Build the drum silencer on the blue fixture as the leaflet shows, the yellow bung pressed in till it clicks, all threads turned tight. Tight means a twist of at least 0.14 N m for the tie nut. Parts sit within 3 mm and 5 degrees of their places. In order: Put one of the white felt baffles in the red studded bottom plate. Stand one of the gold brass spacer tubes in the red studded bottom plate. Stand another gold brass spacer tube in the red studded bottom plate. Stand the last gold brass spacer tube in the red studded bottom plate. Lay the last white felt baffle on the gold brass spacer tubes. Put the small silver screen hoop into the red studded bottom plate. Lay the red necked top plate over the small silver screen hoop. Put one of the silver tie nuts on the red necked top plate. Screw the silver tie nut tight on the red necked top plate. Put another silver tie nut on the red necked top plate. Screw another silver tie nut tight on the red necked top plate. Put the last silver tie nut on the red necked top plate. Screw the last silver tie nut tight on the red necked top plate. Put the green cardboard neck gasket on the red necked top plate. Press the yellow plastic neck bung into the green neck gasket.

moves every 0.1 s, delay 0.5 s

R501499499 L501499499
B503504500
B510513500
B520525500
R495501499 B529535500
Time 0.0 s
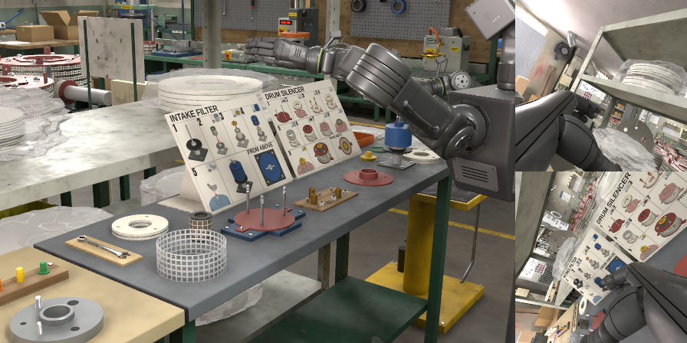C516 R600576721431492428432541561081t513490603i518589604m503590605r489590602l476588586e711609727 L503539640432517572571543556081t513510603i518411604m503410605r489410602l476412586e555541547

B535543500
B537547500
B536546500
B531540500
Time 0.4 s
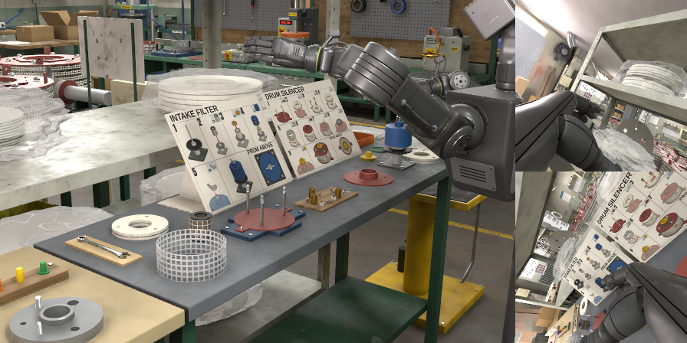C516 R598576721431491428432541561081t513490603i518589604m503590605r489590602l476588586e708609727 L501538640432517572570544556081t513510603i518411604m503410605r489410602l476412586e553541547

B524530500
B515519500
hold
hold
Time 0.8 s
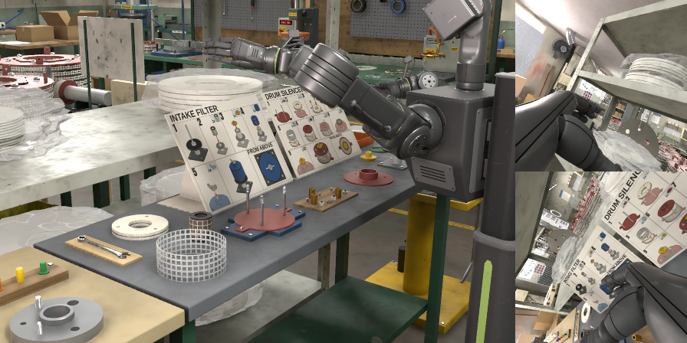C516 R573576721431492428432542560081t513490603i518589604m503590605r489590602l476588586e687610727 L476540640432517572571543556081t513510603i518411604m503410605r489410602l476412586e531541547

hold
hold
hold
hold
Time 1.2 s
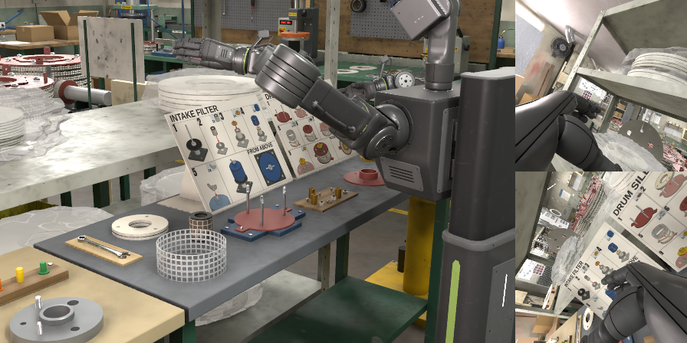C516 R559576721431492428432542561081t513490603i518589604m503590605r489590602l476588586e671609727 L461540639433517572571543556081t513510603i518411604m503410605r489410602l476412586e515541547

hold
hold
hold
hold
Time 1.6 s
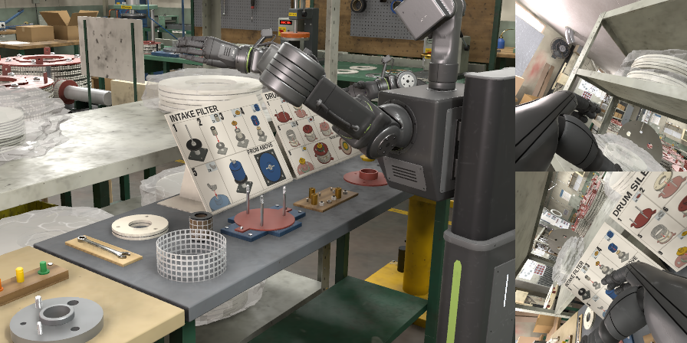C516 R560576721431491428432541560081t513490603i518589604m503590605r489590602l476588586e670609727 L463539639432517572571543556081t513510603i518411604m503410605r489410602l476412586e515541547

hold
L496507500496502499500t500496501i500504501m500504500r500505500l500503502
L492515501492504498500t500493501i500507501m500508500r500508500l500506503
L485526502487507497500t500492501i500511501m500512500r500512500l500509504e502506493
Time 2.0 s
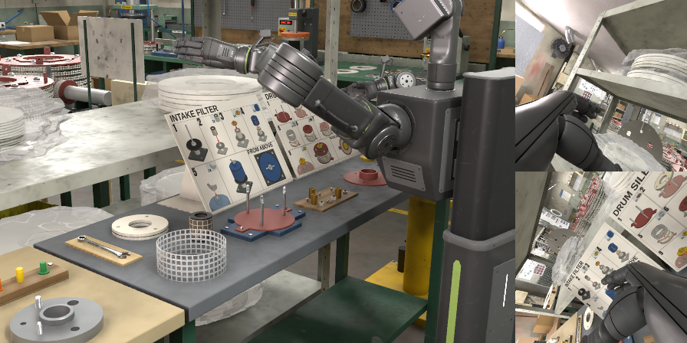C516 R560576721431492428432541560081t513490603i518589604m503590605r489590602l476588586e670609727 L463539639432517572571543556081t513510603i518411604m503410605r489410602l476412586e514541547

L480534502483509496500t500494500i500505500m500505500r500505500e500512492
L476541503480511495500t500495500i500504500m500505500r500504500l500501501e498515492
L475544503479512494500i500501500m500501500r500502500l500501501
L474546504478512494500t500483501i500509501m500506500
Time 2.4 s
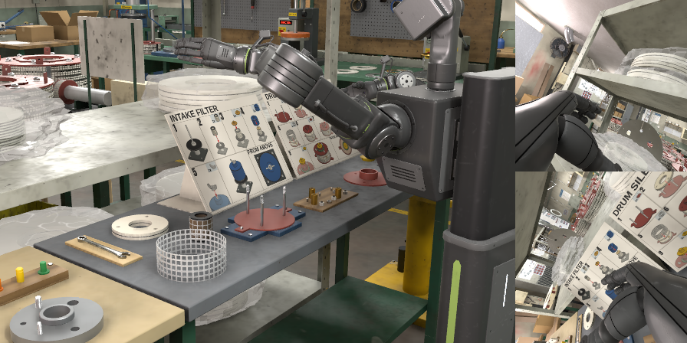C516 R560576721431492428432541560081t513490603i518589604m503590605r489590602l476588586e670609727 L462540640433519572571544555081t513508604i518414605m503413605r490413602l476414587e514541547

L474546504478513494500t500495500i500502500m500501500
L474547504477513494500t500487500i500506500m500504500e496494508
L474548503477513494500t500508499i500496499m500498500e494491512
L473549503477512494500e491489516
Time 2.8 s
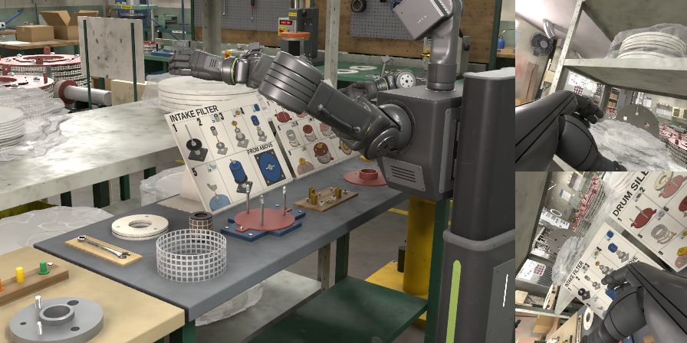C516 R560576721431492428432541560081t513490603i518589604m503590605r489590602l476588586e670610727 L456551641441534573578549540065t513500604i518422606m503422605r490422602l476420590e514544545

L473550503477512494500m500498500e488488521
L473551504477512494500e485488526
L473551504478512494500t500501500e483487532
L473552504478512494500e481486538
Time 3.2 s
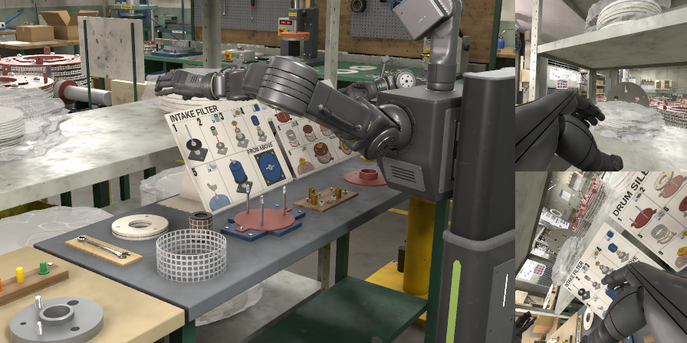C516 R560576721431492428432541561081t513490603i518589604m503590605r489590602l476588586e670610727 L448566643454554570585550517049t513488605i518428606m503425605r490423602l476422591e513546545

L473553504478512494500
L473554504477513494500
L473555504477513493500
L474556505477513493500
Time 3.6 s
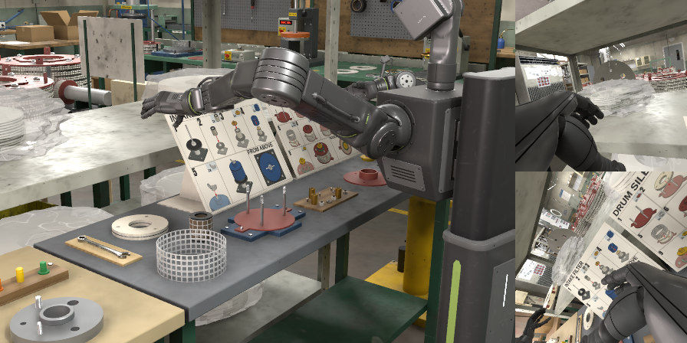C516 R560576721431492428432541561081t513490603i518589604m503590605r489590602l476588586e670609727 L440582643466573560589546494062t513498604i518423605m503423605r490423602l476422591e510543550

L474557506478512493500
L474558506478512494500
L473559505478512494500
L474558505479512494500e479531575
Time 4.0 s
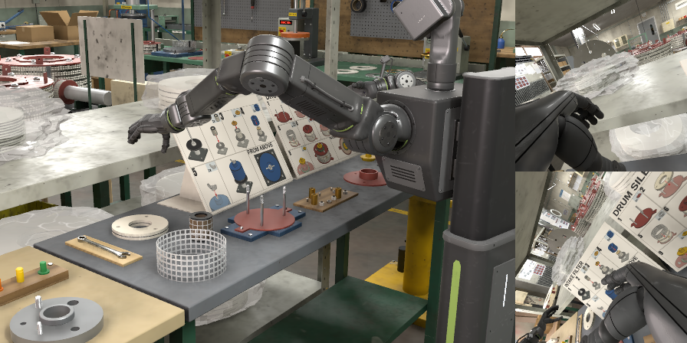C516 R560576721431492428432541561081t513490603i518589604m503590605r489590602l476588586e670609727 L431599644478587545589536473062t513498604i518423605m503423605r490423602l476422591e504539562

L476555506480511494500e482539569
L481547506483510495500e485541554
L486537505486508496500e489537539
L492524503
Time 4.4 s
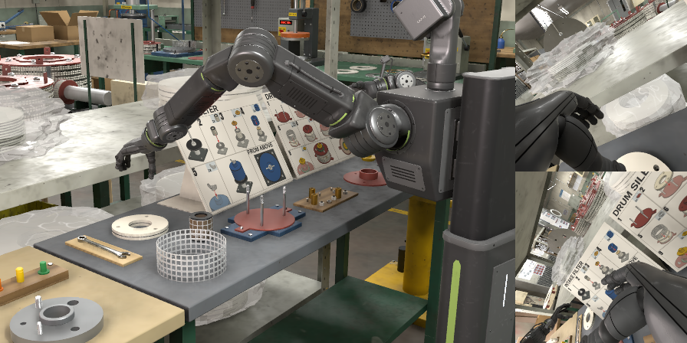C516 R560576721431492428432541561081t513490603i518589604m503590605r489590602l476588586e670609727 L423617644490596525587521455062t513498604i518423605m503423605r490423602l476422591e498537583

hold
hold
hold
hold
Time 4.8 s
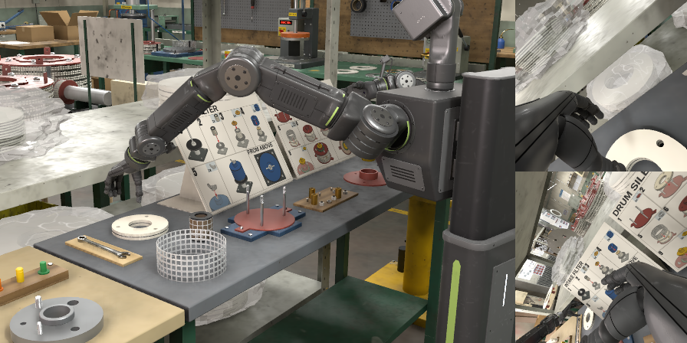C516 R560576721431492428432541561081t513490603i518589604m503590605r489590602l476588586e670609727 L416633645499600506581505442062t513498604i518423605m503423605r490423602l476422591e492546604

hold
hold
hold
L502498499
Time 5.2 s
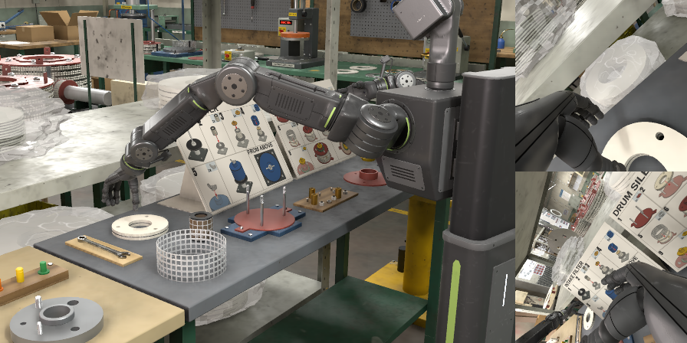C516 R560576721431492428432541561081t513490603i518589604m503590605r489590602l476588586e670609727 L414638646500600500579500439062t513498604i518423605m503423605r490423602l476422591e490553609

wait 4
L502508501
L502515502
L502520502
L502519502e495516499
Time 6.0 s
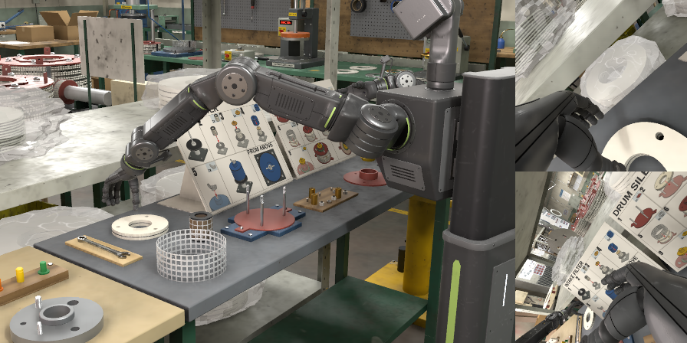C516 R560576721431492428432541561081t513490603i518589604m503590605r489590602l476588586e670609727 L414638646500600500579500439062t513498604i518423605m503423605r490423602l476422591e490552609

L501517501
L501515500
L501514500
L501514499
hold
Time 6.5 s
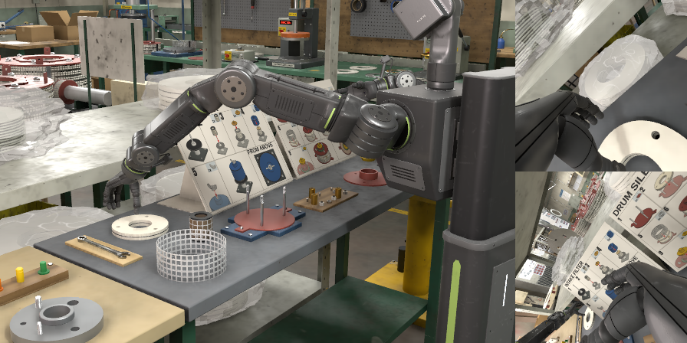C516 R560576721431492428432541561081t513490603i518589604m503590605r489590602l476588586e670609727 L415641646500600500579500439062t513498604i518423605m503423605r490423602l476422591e489555609

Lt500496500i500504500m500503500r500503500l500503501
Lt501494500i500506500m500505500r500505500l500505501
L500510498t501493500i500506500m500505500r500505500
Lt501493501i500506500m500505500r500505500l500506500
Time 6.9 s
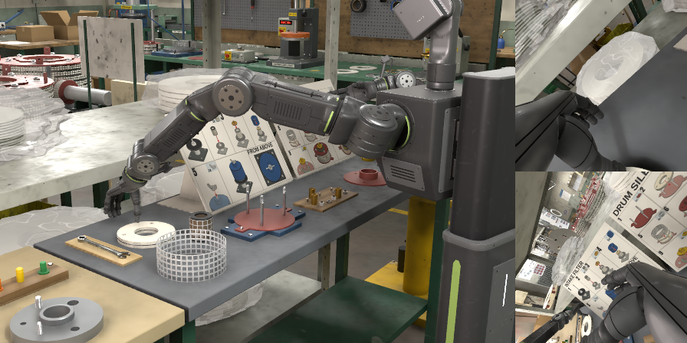C516 R560576721431492428432541561081t513490603i518589604m503590605r489590602l476588586e670609727 L415646647500600500579500439063t513499604i518423605m503423605r490423602l476422591e488559609

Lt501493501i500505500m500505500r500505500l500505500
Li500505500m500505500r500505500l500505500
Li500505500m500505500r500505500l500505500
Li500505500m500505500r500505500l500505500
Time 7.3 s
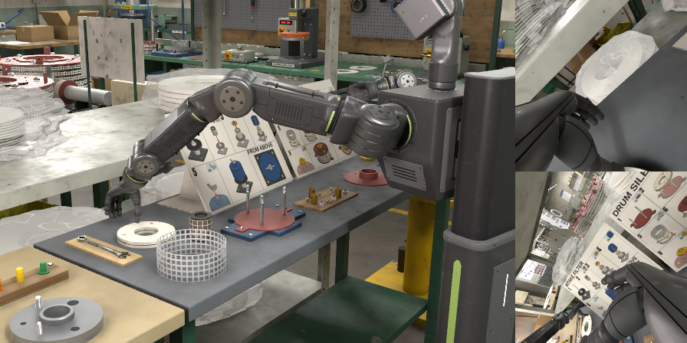C516 R560576721431491428432541560081t513490603i518589604m503590605r489590602l476588586e670609727 L415647647501600499580499439059t511498604i518427605m503426605r490426602l477425592e488560610

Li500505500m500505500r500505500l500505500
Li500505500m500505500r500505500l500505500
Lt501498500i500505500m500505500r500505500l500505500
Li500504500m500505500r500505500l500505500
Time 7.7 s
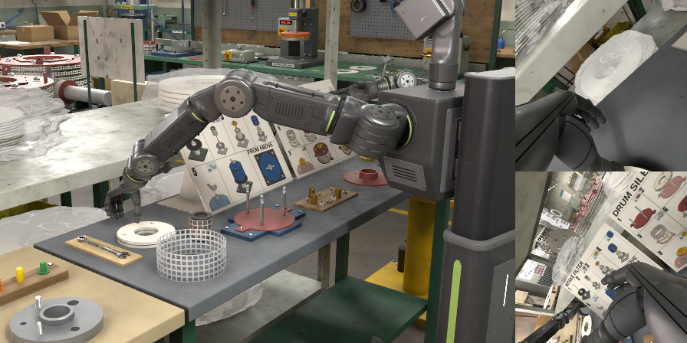C516 R560576721431491428432541560081t513490603i518589604m503590605r489590602l476588586e670609727 L415647647501600499580498439052t511497604i518433605m503432605r490432602l477432592e488560610

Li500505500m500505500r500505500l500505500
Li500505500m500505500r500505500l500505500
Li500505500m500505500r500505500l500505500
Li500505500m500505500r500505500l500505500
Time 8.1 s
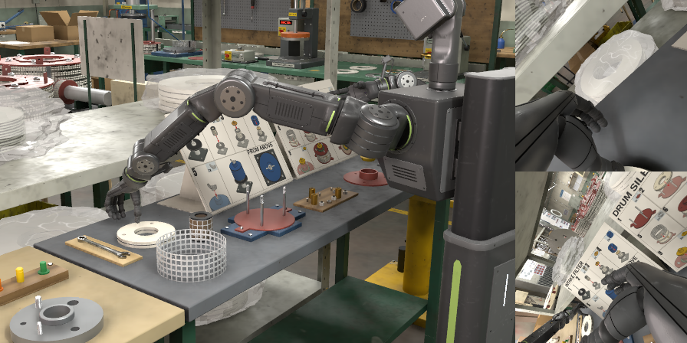C516 R560576721431491428432541560081t513490603i518589604m503590605r489590602l476588586e670609727 L415647647501600499580498439046t511497604i518440605m504439605r490438602l477438592e488560610

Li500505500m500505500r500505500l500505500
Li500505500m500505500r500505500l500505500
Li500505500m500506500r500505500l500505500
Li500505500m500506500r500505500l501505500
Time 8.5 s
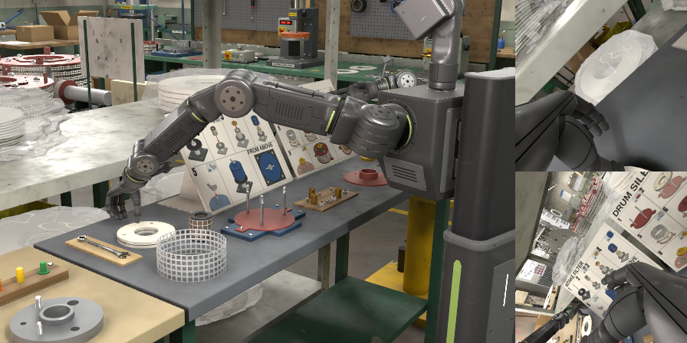C516 R560576721431491428432541560081t513490603i518589604m503590605r489590602l476588586e670609727 L415647647501600499580498439039t512497604i517446605m504445605r490444602l476445592e488560610

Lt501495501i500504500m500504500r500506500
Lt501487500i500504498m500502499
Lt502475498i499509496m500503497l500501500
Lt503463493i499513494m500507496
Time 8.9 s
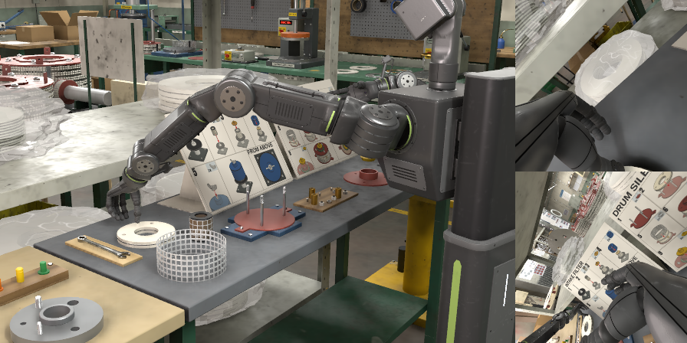C516 R560576721431491428432541560081t513490603i518589604m503590605r489590602l476588586e670609727 L415647647501600499580498439033t512497604i518452605m504451606r490451602l476451592e488560610

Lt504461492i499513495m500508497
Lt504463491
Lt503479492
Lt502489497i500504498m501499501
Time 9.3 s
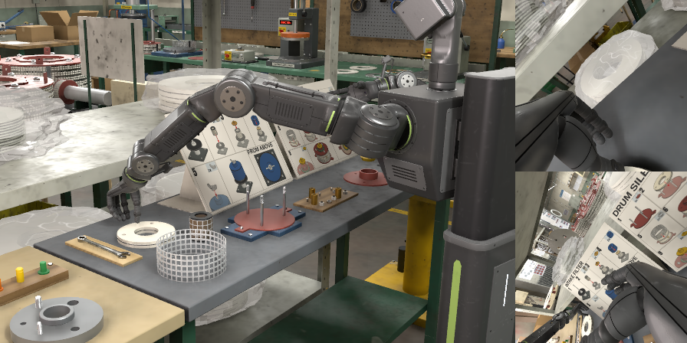C516 R560576721431491428432541560081t513490603i518589604m503590605r489590602l476588586e670609727 L415647647501600499580498439027t512497604i517458605m504457605r490457602l477456592e488560610

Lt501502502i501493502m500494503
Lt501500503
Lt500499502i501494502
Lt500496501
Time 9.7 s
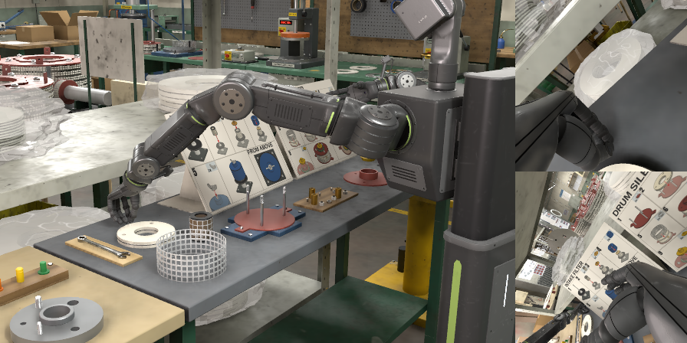C516 R560576721431492428432542560081t513490603i518589604m503590605r489590602l476588586e670610727 L415649647501600499579499439000t512471602i516465603m503464602r490458602l477456592e487561610

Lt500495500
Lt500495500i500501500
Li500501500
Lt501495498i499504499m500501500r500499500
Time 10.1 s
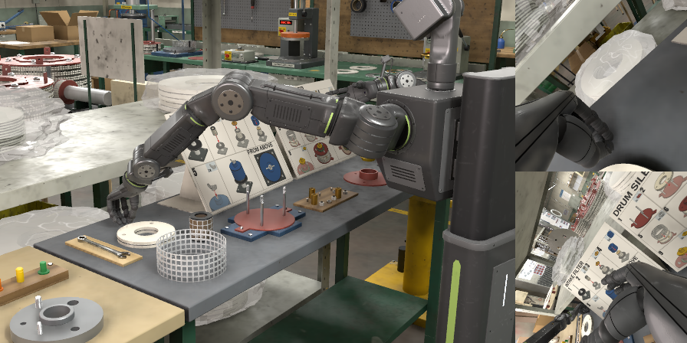C516 R560576721431492428432541561081t513490603i518589604m503590605r489590602l476588586e670609727 L415649646500600500580500439000t512471603i517460604m503460604r490458602l477456592e487561608

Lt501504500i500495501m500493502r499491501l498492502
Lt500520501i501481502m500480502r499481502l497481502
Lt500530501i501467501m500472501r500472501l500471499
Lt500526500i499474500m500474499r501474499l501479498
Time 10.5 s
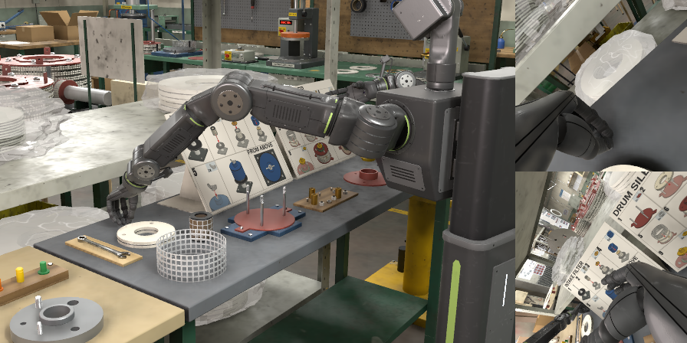C516 R560576721431492428432541560081t513490603i518589604m503590605r489590602l476588586e670609727 L415649646500600500579500439000t512467605i518457606m503459605r490458602l477456592e487561608

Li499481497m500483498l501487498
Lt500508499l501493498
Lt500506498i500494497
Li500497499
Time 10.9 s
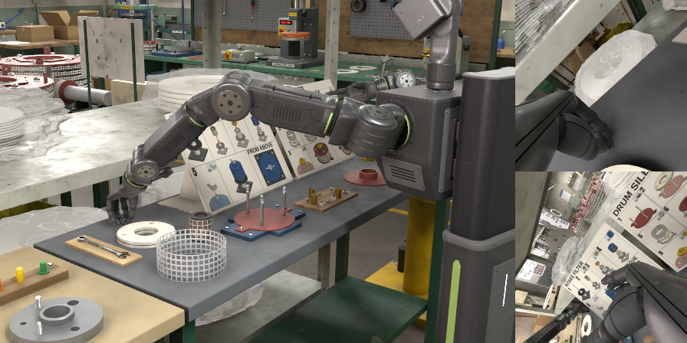C516 R560576721431492428432541561081t513490603i518589604m503590605r489590602l476588586e670609727 L415649646500600500579500439008t513472605i518453607m503450607r489449604l475448594e487561608

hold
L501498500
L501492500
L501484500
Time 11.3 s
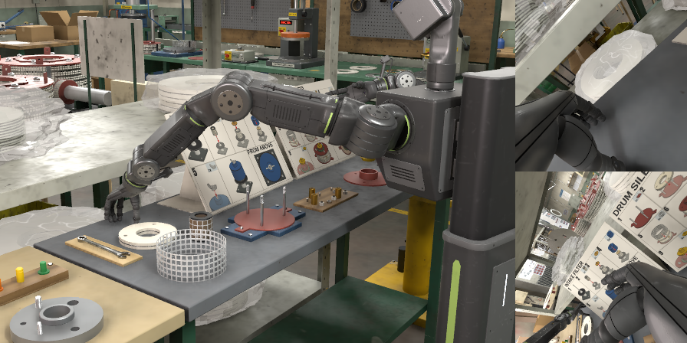C516 R560576721431492428432541560081t513490603i518589604m503590605r489590602l476588586e670609727 L415649646500600500579500439059t513496605i517426607m503424605r490424603l476424592e487561608

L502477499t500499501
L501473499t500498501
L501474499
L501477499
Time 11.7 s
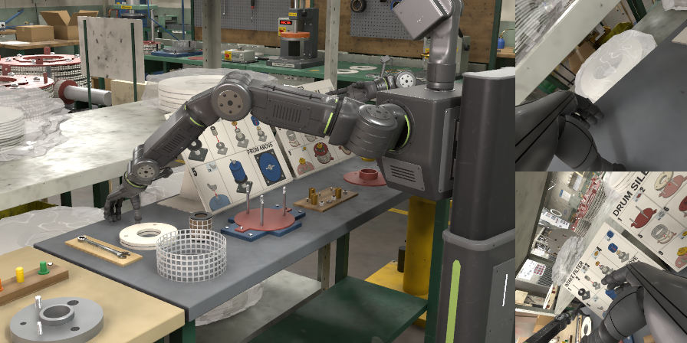C516 R560576721431492428432541561081t513490603i518589604m503590605r489590602l476588586e670609727 L415649646500600500580500439064t513499604i517423606m503423605r490423603l476422591e487561608

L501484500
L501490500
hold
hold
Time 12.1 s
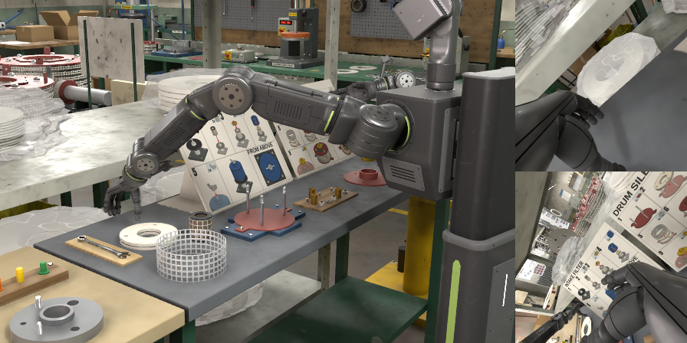C516 R560576721431492428432541560081t513490603i518589604m503590605r489590602l476588586e670609727 L415644647500600500580500439064t513499604i517423606m503423605r490423603l476422591e488557608

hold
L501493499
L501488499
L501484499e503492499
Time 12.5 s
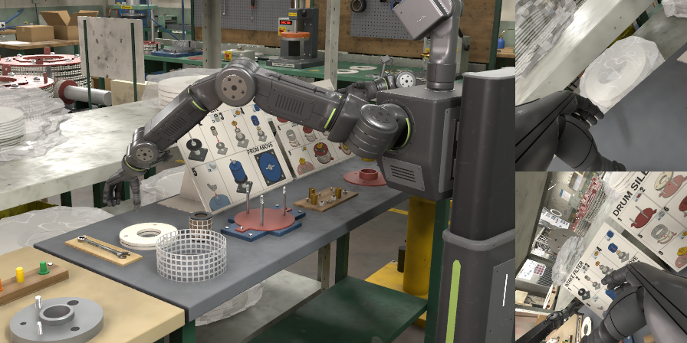C516 R560576721431492428432541560081t513490603i518589604m503590605r489590602l476588586e670609727 L415638647500600500579500439063t513498604i517423606m503423605r490423603l476422591e490553609

L502484500e503492498
Le502495499
L501493500
hold
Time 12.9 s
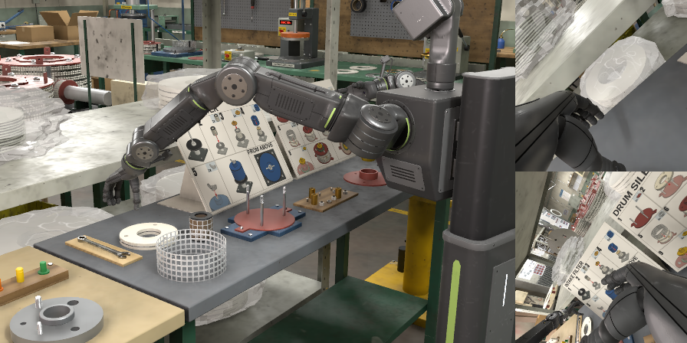C516 R560576721431492428432541560081t513490603i518589604m503590605r489590602l476588586e670609727 L415637646500600500580500439063t513498604i517423606m503423605r490423603l476422591e490553609

hold
hold
L505500489500498500500
L509502478500495500500
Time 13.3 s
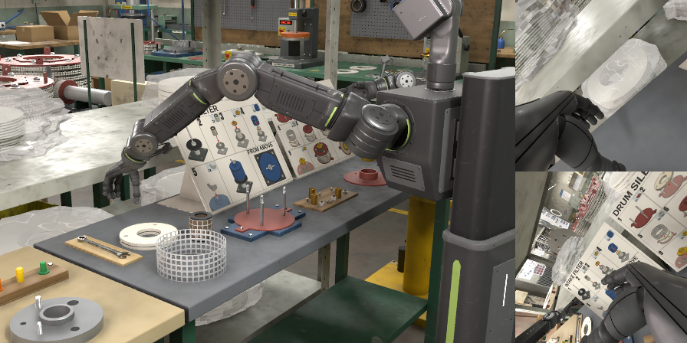C516 R560576721431492428432541560081t513490603i518589604m503590605r489590602l476588586e670609727 L415633647500600500580500439063t513498604i517423606m503423605r490423603l476422591e491550608

L515506465500493500500
L518510458500491500500
L518513460500492500500
L516513467500493500500
L511509479
